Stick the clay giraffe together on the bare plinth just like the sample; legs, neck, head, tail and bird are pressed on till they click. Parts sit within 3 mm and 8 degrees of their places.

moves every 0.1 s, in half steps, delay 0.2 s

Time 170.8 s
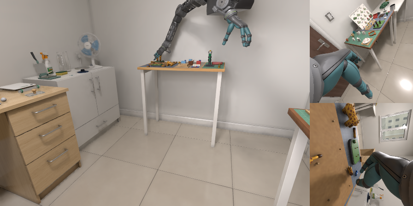C520 R498549722429570507490500401012t515528624i515566625m506544574r490540566e570434732 L602510483492600500442495581096t515512623i521394624m504394625r487393622e651411461

R505518487500516500500
R505520487499516502500
R504528489500512500500
R502534492500508500500
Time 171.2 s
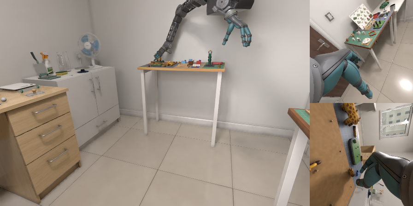C520 R499551721429569514481500402012t515528624i515566625m506544574r490540566e570434732 L603510483492600500442495581096t515512623i521394624m504394625r487393622e651411461

R502530497
R503522499500502500500e487520490
R500512500e494508494
Re495504497
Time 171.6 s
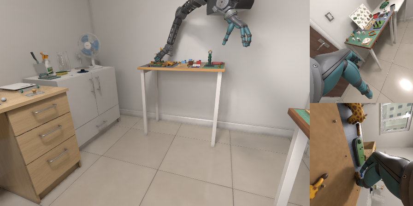C520 R499557719430569518475500403012t515528624i515566625m506544574r490540566e569439731 L603510483492600500442495581096t515512623i521394624m504394625r487393622e651411461

Rt502500500
hold
Rt504499501
hold
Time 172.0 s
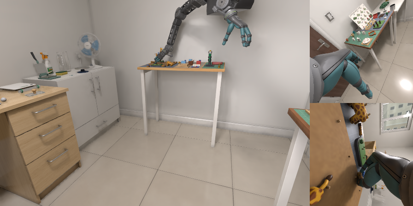C520 R499559719430569519475500403012t512528624i515566625m506544574r490540566e568440730 L602511483492600500442495581096t515512623i521394624m504394625r487393622e651411461

Rt505499501
hold
Rt504504500i500496500
Rt502505500
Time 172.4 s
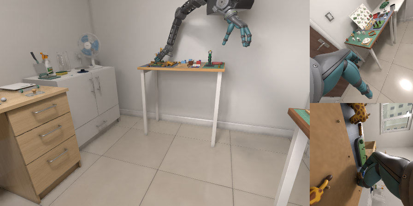C520 R499559719430569519475500403012t513528624i515566625m506544574r490540566e568440730 L602511483492600500442495581096t515512623i521394624m504394625r487393622e651411461

Rt502505500i500495500
R498502499t502505500i501495500
Rt502506500i500495500
Rt503506500i501495500
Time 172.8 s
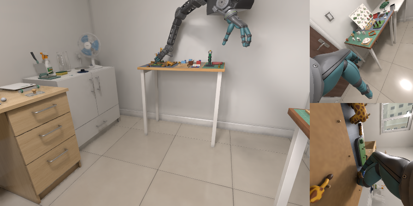C520 R500559719430569519474501403008t513530625i515562625m506544574r490540566e568440730 L603511484492600501442495581096t515512623i521394624m504394625r487393622e651411461

Rt503507500i501495500
Rt503505499i501497499
Rt503509497i501493497m500500498r500500498
Rt503511496i501491496m500500497r500500497
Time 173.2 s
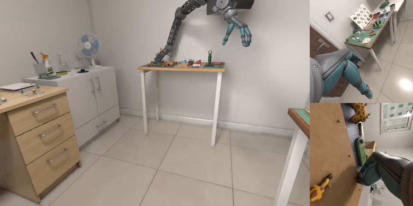C520 R499559719430569519474500403003t512533625i516558626m506544574r490540566e568440730 L603511483492600501442495581096t515512623i521394624m504394625r487393622e651411461

Ri501492497m500500497r500500497
Rt504512497i501492498m500500497r500500497
Rm500500497r500500497
Rm500500497
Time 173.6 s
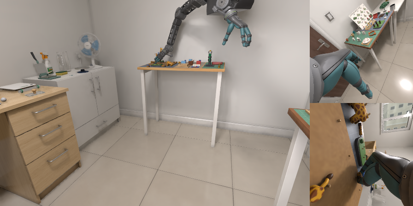C520 R499559719430569519474500403002t512533625i516557625m506544572r490540563e568440730 L603511483492600501442495581096t515512623i521394624m504394625r487393622e651411461

Rm500500497r500501497
R499498497
R499482497501498498500m500500497r500501497
R499464497504496498500t503510497i501493497m500500497
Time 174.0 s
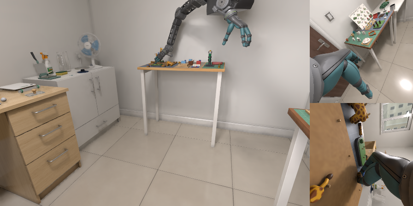C520 R499559719430569519475500403002t512533625i516557626m506544568r490541559e568440730 L602511483492600501442495581096t515512623i521394624m504394625r487393622e651411461

R499468495511484488500t502507498i501495498r500501499
R498484487519474479500t501506498m501500500r500500501
R496494486522472478500m500500502r500500502
R497496489523472481500
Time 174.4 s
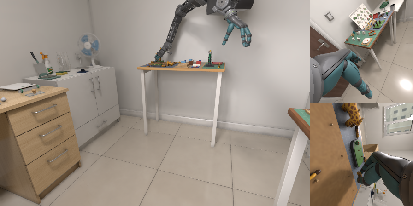C520 R499553718433572517483508402002t514534625i516558626m506544565r490542557e569434732 L603511483492600501442495581096t515512623i521394624m504394625r487393622e651411461

R500496491523474481500
R499496490520478481500
R498496492518480485500
R499498493516478484500t500506499m500500501r500499501
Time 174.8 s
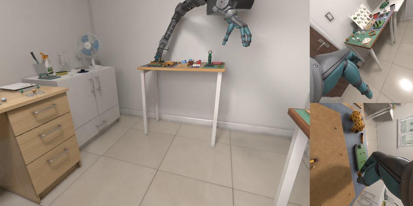C520 R499553715441579518505525403002t514534624i516558626m506544567r490542559e569430732 L603510483492600500442495581096t515512623i521394624m504394625r487393622e651411461

R500498491517478482500
R500498491519478483500
R500498488520478481500
R500498488524474479500
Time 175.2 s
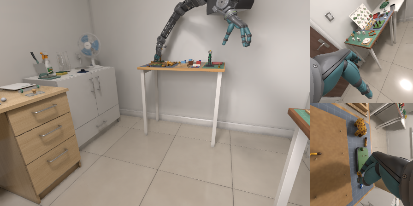C520 R499552714447583519523536410003t514534625i516558626m506544567r490541560e568430732 L602510483492600500442495581096t515512623i521394624m504394625r487393622e651411461

R498498487527470476500
R498496487528468475500
R498496487528468475500
R499498486528468475500
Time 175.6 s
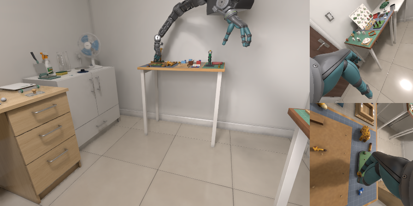C520 R500552711456586524547545424002t513534625i516558626m506544568r490541560e564431730 L603510483492600500442495581096t515512623i521394624m504394625r487393622e651411461

R499498486528468475500
R499498486528468475500
R499498486528468475500
R500496484527468476500t501507498i501493498
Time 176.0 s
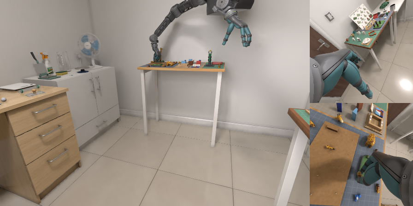C520 R500551709465588533571548449002t513534625i516558626m506544568r490541560e556434724 L603510483492600500442495581096t515512623i521394624m504394625r487393622e651411461

R500496484527468476500i501494498r500501500
R500498484528468475500t500506498
R500500484528468475500e455518449
R501500482528468475500e457516446
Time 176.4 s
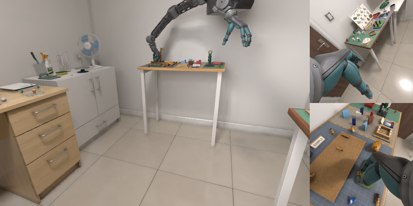C520 R500550706471585544589541478002t513534625i516558626m506544568r490541560e548438717 L603510483492600500442495581096t515512623i521394624m504394625r487393622e651411461

R500498484527468476500
R500498484527468476500
R502500485528468475500
R503500483528468475500
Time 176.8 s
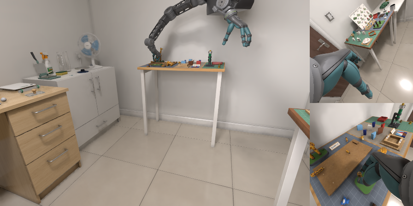C520 R500549703474580555596526508002t513533624i516558625m506544568r490542560e539442705 L602510483492600500442495581096t515512623i521394624m504394625r487393622e651411461

R502502485526470478500
R500512491518480485500
R500518496510488490500
R503514499
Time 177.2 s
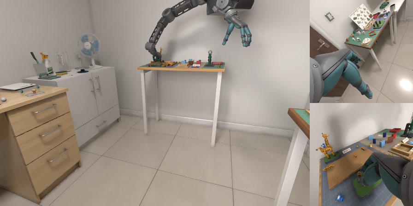C520 R500549700474572564594505533002t513533624i516558625m506544568r490542560e534448694 L603510483492600500442495581096t515512623i521394624m504394625r487393622e651411461

R501506498503498499500
hold
hold
hold
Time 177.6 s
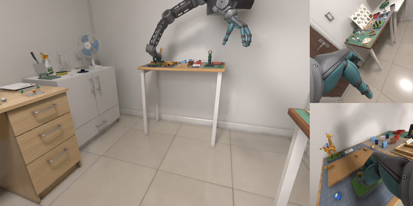C520 R500552700473570566593501537002t513533624i516558625m506544568r490542560e533451689 L603510483492600500442495581096t515512623i521394624m504394625r487393622e651411461

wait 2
R503502506498500499500
R505502512499500497500
R503502511t502506499
R501502505
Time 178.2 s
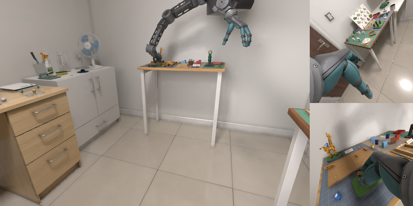C520 R500552701474571565593501537002t513533624i516558625m506544568r490542560e533451689 L602510483492600500442495581096t515512623i521394624m504394625r487393622e651411461

hold
hold
hold
R500500500
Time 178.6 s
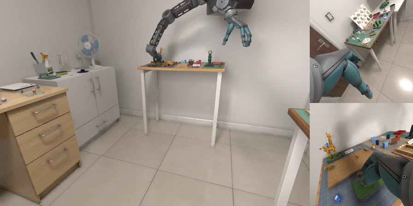C520 R501552702474571566593500537003t513533625i516557625m506544568r490542560e534451690 L603510483492600500442495581096t515512623i521394624m504394625r487393622e651411461

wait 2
R500504500
R498508499
R499510497
R501508498
R500508500
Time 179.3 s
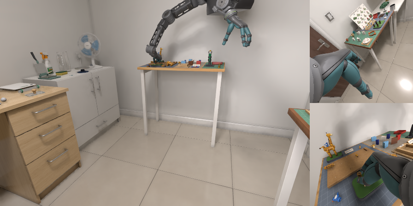C520 R500553702474571566593500537003t513533625i516557625m506544568r490542560e534452689 L603510483492600500442495581096t515512623i521394624m504394625r487393622e651411461

R500508500
hold
hold
hold
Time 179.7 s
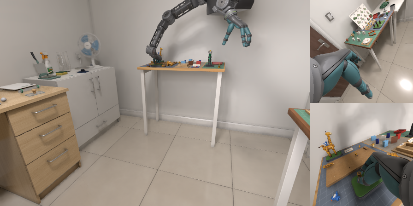C520 R501555701474571566593500537003t514533625i516557625m506544568r490542560e534453688 L603510483492600500442495581096t515512623i521394624m504394625r487393622e651411461

Rt500503499i500497499
Rt501500500i500499500
Rt500498500i500502500
Rt500496500i500504500
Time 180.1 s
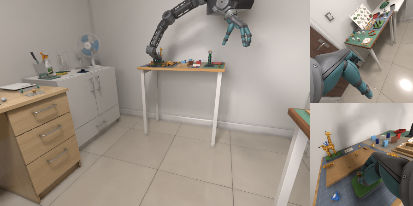C520 R501555701474571566593500537003t514533625i516558625m506544568r490542560e534453688 L602510483492600500442495581096t515512623i521394624m504394625r487393622e651411461

Rt500493500i499508500m500500502r500499502
Rt501495500r500499504
Rt501498499m500500502r500499504
Rm500500502r500499503
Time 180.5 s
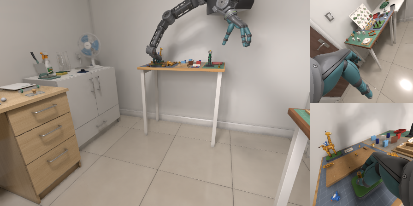C520 R501555702474571566593500537011t514527625i516563625m506544569r490541561e534453688 L603510483492600500442495581096t515512623i521394624m504394625r487393622e651411461

Rm500500502r500500502
Rm500500502r500500502
R501492494m500500502
R506478481m500500502
R513472473496498495500
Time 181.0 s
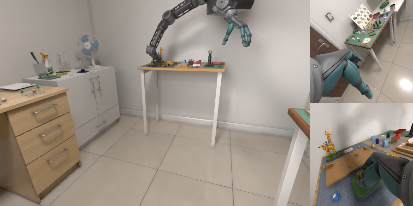C520 R501555701474571566593500537013t515527624i515566626m507544572r490540566e534453688 L602510483492600500442495581096t515512623i521394624m504394625r487393622e651411461

R515474474488494489500m500500502
R516484479479490481500
R517492487469488473500
R517496491466486471500
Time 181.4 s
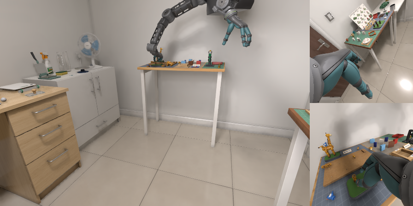C520 R503550696476576560592497540013t515527624i515566626m507544574r490540566e533449691 L603510483492600501442495581096t515512623i521394624m504394625r487393622e651411461

R515498490464486470500
R515500490464484470500
R515502490464484470500
R515502490464486470500
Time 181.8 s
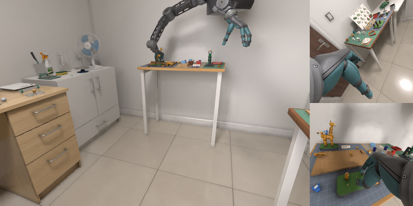C520 R508550692490593537585489551013t515527624i515566626m507544574r490540566e535445698 L602510483492600501442495581096t515512623i521394624m504394625r487393622e651411461

R515502490464486470500
R516502493464486470500
R515502490464484470500
R515502490464484470500
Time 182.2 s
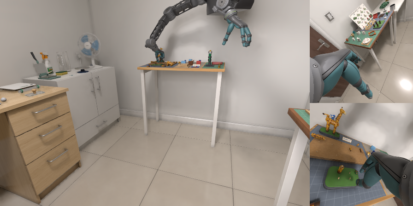C520 R512550689510599511576486564013t515527624i515566626m507544574r490540566e538443703 L602510483492600501442495581096t515512623i521394624m504394625r487393622e651411461

R515504490464486470500
R515506490466486471500
R514506487466484471500
R514506487464484470500
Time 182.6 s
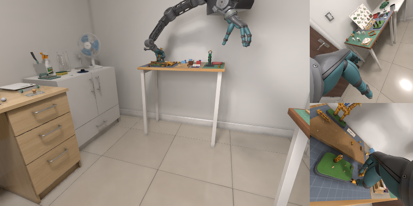C520 R516551686532594487565488575013t515527624i515566626m507544574r490540566e539444704 L602510483492600500442495581096t515512623i521394624m504394625r487393622e651411461

R516506488463486472500e491518479
R513506489468488475500
R509504492476490482500
R507504495485492487500
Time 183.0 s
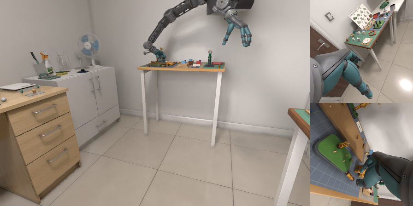C520 R520551683553579469555496584013t515527624i515566626m507544574r490540566e538448700 L603510483492600500442495581096t515512623i521394624m504394625r487393622e651411461

R503502499492496493500
hold
R500500500
hold
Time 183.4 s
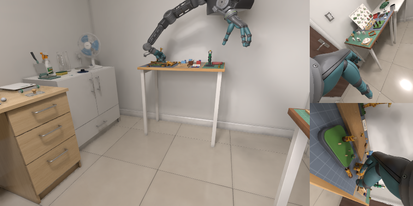C520 R521552682561570464551500586013t515527624i515566626m507544574r490540566e537451697 L602510483492600500442495581096t515512623i521394624m504394625r487393622e651411461

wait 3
R500514500
R500530500501502498500
R501538498
R501538498
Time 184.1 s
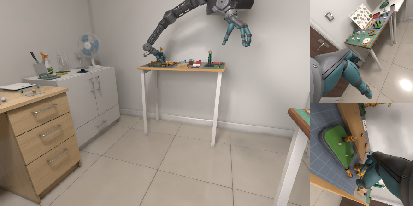C520 R521553682561571464551500586013t515527624i515566626m507544574r490540566e537452696 L602511483492600501442495581096t515512623i521394624m504394625r487393622e651411461

R500528500
R502518501
R499510502
R500504500
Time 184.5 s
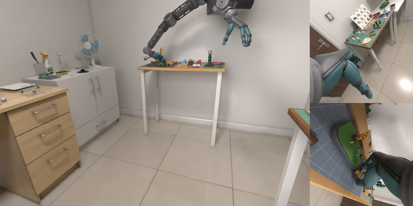C520 R522560682562570464551499586013t515527624i515566626m507544574r490540566e537458690 L603510483492600500442495581096t515512623i521394624m504394625r487393622e651411461

Rt501501501
hold
Rt501504500i501494500
Rt501506500
hold
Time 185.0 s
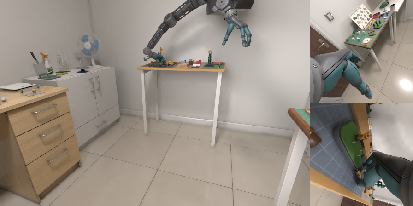C520 R521561682562570464551499586013t514528625i515567625m507544574r490540566e537459689 L602511483492600500442495581096t515512623i521394624m504394625r487393622e651411461

Rt501505500i501492500
Rt501505500
Rt501505500i502490499
Rt501505500i502488499
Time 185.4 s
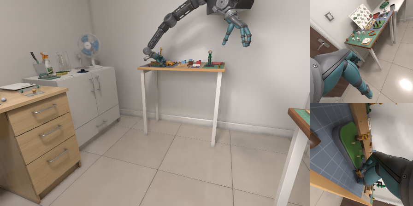C520 R521561682562570464551499586006t514533625i515564627m507544574r490540566e537459689 L602511484492600501442495581096t515512623i521394624m504394625r487393622e651411461

Rt501502499i502491498
Rt501506497i502487496m500500498r500500498
Rt501509497i502485495m500500497r500500497
Rt501509497m500500497
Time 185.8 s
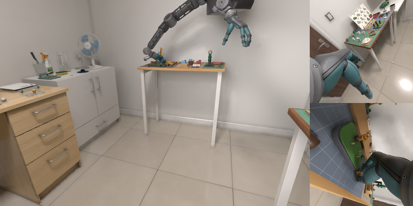C520 R521561683562570464551498586002t515536625i515561628m507544574r490540566e537459689 L602511484492600501442495581096t515512623i521394624m504394625r487393622e651411461

Rm500500497r500500497
Rm500500497r500500497
Rm500500497
Rm500500497r500500497
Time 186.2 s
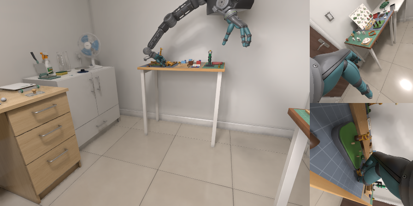C520 R522561683562570464551498586001t515537624i515560627m507544571r490540563e537459689 L602511484492600501442495581096t515512623i521394624m504394625r487393622e651411461

R500502496
R499484495m500500497r500501497
R498464496503502506500
R494462503516508516500t500506498i501490497m500500497
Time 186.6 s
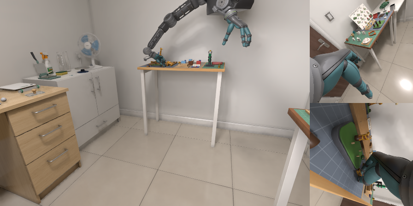C520 R522561682562570464551499586001t515536624i515559627m507544567r490541559e537459689 L603511483492600500442495581096t515512623i521394624m504394625r487393622e651411461

R490474506527512525500t500506499i501492498m500500499r500501500
R491486504533514528500t500505499r500501501
R491490504533514528500t500507499m500500502r500500502
R490490506534514529500t501507498
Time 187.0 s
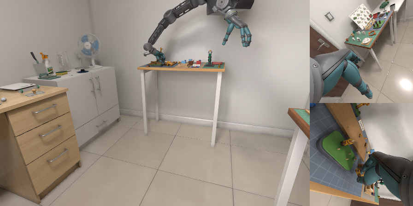C520 R520555683549582471557495582002t515534625i516558627m507544565r490542557e538450698 L603511483492600501442495581096t515512623i521394624m504394625r487393622e651411461

R490490506534516529500i501493498m500500502r500499502
R490492506534516529500
R491492508535514527500
R490494506535514527500
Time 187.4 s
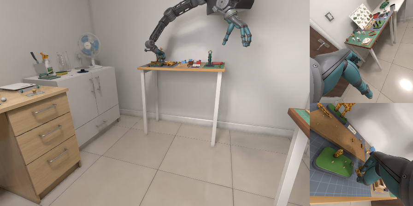C520 R517553685527596490568489573002t515534625i516558627m507544567r490541560e538445702 L602510483492600501442495581096t515512623i521394624m504394625r487393622e651411461

R491494504536514530500
R491496504536514530500
R490496506534514529500
R490496506534516529500e485502478
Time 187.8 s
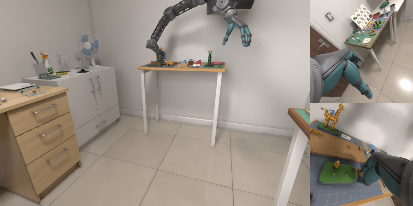C520 R514552687505599514577487562002t515534625i516559627m507544567r490541560e538444702 L603510483492600500442495581096t515512623i521394624m504394625r487393622e651411461

R490496506534516529500
R488498505535514527500
R490500506537514528500
R490500506536514530500
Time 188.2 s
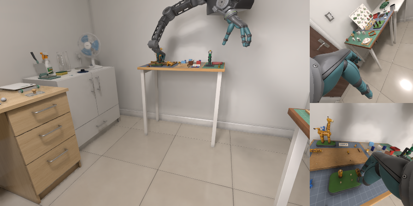C520 R510551689487591539586491550002t515534625i516559627m507544567r490541560e535444698 L602510483492600500442495581096t515512623i521394624m504394625r487393622e651411461

R490502506533514528500
R493510505523510520500
R496518502515506511500
R499516502509504505500
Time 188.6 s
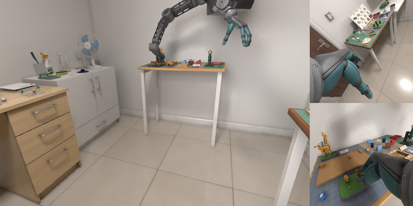C520 R508550691475574562592498539002t515534625i516559627m507544567r490541560e533448691 L602510483492600500442495581096t515512623i521394624m504394625r487393622e651411461

hold
R497502501
hold
hold
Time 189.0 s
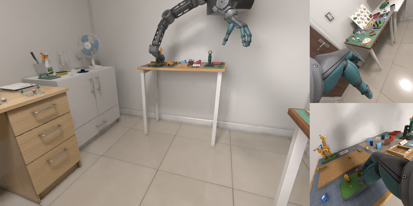C520 R507553692474570566593500537002t515534625i516559627m507544567r490541560e533452687 L603510483492600500442495581096t515512623i521394624m504394625r487393622e651411461

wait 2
R501504503502500501500
R502508504503500499500
R503510502
R502510501
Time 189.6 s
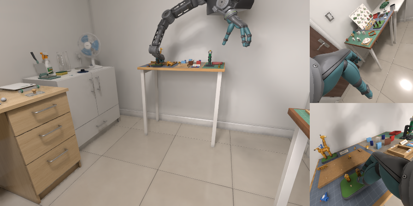C520 R507553692474570567593500537002t515534625i516559627m507544567r490541560e533452687 L602510483492600500442495581096t515512623i521394624m504394625r487393622e651411461

R500510500
R500510500
hold
Rt499507498
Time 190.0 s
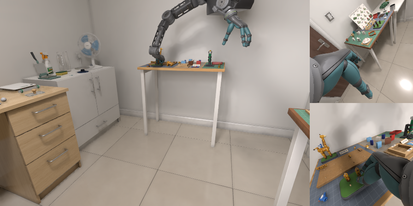C520 R507555692474569567593499537002t516534625i516558627m507544567r490541560e533454685 L602510483492600500442495581096t515512623i521394624m504394625r487393622e651411461

Rt499508498i501493498
Rt499509498i501492498r500500499
Rt499507498i501494498
Rt500502499i500498499
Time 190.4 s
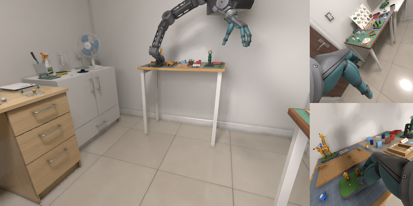C520 R507556692474569567593499537002t516534625i516558627m507544567r490541560e533454685 L602510483492600500442495581096t515512623i521394624m504394625r487393622e651411461

Rt500499500i500501500r500500501
Rt500497500i499504500r500500501
Rt500495500i499506500
Rt499492499i499510499m500500502r500499503
